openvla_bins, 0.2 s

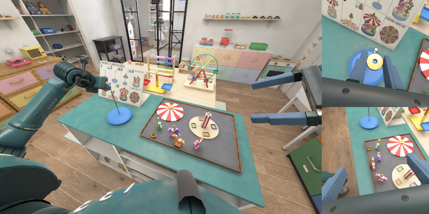R 239 -18 264, -65 12 75, 46 -72 52, 110. L -295 -104 570, 7 5 100, 100 6 -7, 29. Base. Camera 558, 0 -75 -66

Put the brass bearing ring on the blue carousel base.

128 128 128 128 128 128 255 131 120 144 128 128 128 39 128 128 128
